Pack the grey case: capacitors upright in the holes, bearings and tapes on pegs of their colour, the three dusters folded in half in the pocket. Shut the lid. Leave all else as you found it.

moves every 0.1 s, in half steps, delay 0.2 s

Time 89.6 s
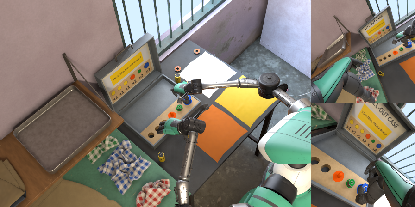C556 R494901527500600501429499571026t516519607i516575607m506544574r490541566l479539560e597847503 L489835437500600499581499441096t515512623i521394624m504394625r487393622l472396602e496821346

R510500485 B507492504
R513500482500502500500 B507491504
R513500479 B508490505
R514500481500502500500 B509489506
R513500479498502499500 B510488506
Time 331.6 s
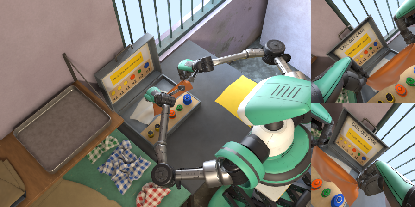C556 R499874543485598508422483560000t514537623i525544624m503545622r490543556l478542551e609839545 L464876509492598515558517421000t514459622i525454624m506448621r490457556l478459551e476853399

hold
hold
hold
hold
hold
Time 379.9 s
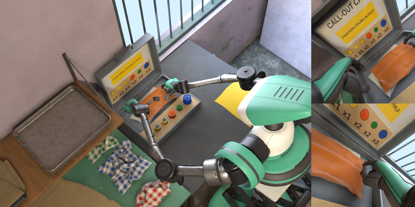C556 R481930558499599510440491580000t532578595i529610621m506541564r490537558l478538554e578860524 L435905511498600509559509420040t515481624i523426626m506426625r490460566l479461560e479861407

hold
R501506502
hold
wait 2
R499506498
R497506497i500500501
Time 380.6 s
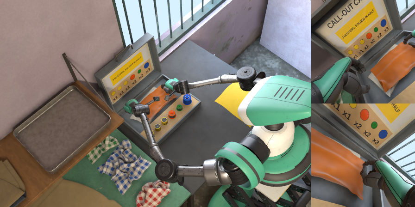C556 R481931558498599511440490580000t532578595i529610621m506541564r490537558l478538554e578860523 L435905511498600509559509420040t515481624i523426626m506426625r490460566l479461560e479861407

R498506494
R497506493
R495506494i502499501
R494506492i503498500
R494506489i504498500
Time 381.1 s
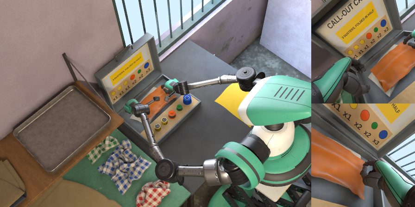C556 R480931557498599511441490580000t532578595i526611622m506541564r490537558l478538554e577860522 L435905511498600509559509420040t515481624i523426626m506426625r490460566l479461560e479861407

R494506489
R495506491i504496501
R495506491
Ri504495502
Ri504495502
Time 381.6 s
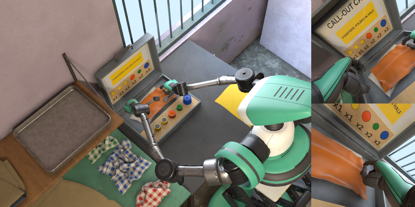C556 R479931556498599511441490580000t532578595i528612620m506541564r490537558l478538554e575860521 L435905511498600509559509420040t515481624i523426626m506426625r490460566l479461560e479861407

Ri504494502
R499506496497498497500i504494502
hold
Ri503494502
R499506493i503493503
R498500491
R498496488
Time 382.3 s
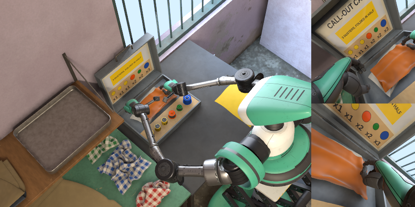C556 R479931556498599511442490580000t532578595i529612621m506541564r490537558l478538554e575860521 L435905511498600509559509420040t515481624i523426626m506426625r490460566l479461560e479861407

R500492490i502493502
R502490490499496498500
R505488493
R507486497i499500500
R512488498i498503499
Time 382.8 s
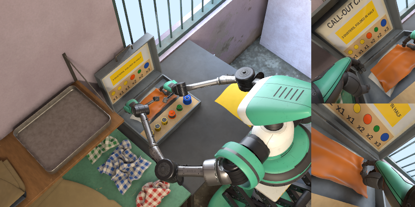C556 R479929554499599511440491579000t532578595i532605623m506541564r490537558l478538554e577859523 L435905511498600509559509420040t515481624i523426626m506426625r490460566l479461560e479861407

R515490503i498505498
R518492506i498504499
R518494506
R515498503i499501500
R515500503
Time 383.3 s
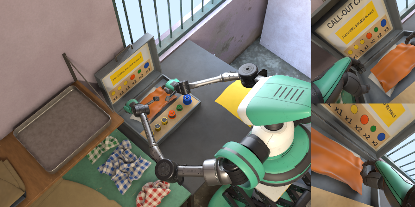C556 R483927554499599511440491579000t532578595i529609622m506541564r490537558l478538554e581858527 L435905511498600509559509420040t515481624i523426626m506426625r490460566l479461560e479861407

R514504501
R513506503
hold
hold
hold
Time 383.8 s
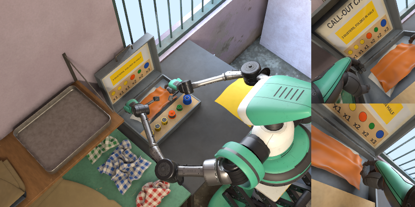C556 R486927555499599510440491579000t532578595i529610622m506541564r490537558l478538554e584858529 L435905511498600509559509420040t515481624i523426626m506426625r490460566l479461560e479861407

R500502503
R501504507
R501504507
R501504507
R501504507
R501504507
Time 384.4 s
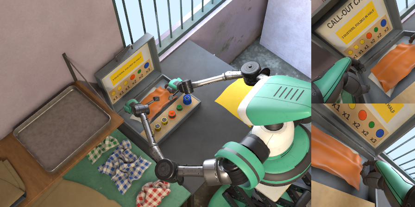C556 R486928556499599510440491579000t532578595i529610622m506541564r490537558l478538554e584858529 L435905511498600509559509420040t515481624i523426626m506426625r490460566l479461560e479861407

hold
hold
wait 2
R502502499
R502504499
R500504500
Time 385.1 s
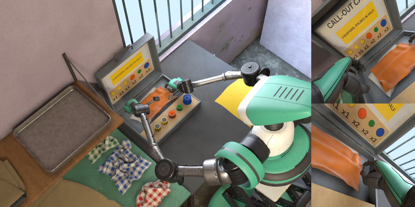C556 R486929557499599510440491579000t532578595i529610622m506541564r490537558l478538554e584859529 L435905511498600509559509420040t515481624i523426626m506426625r490460566l479461560e479861407

R499504498
R499504498
R500504500
R502504499
R502506499
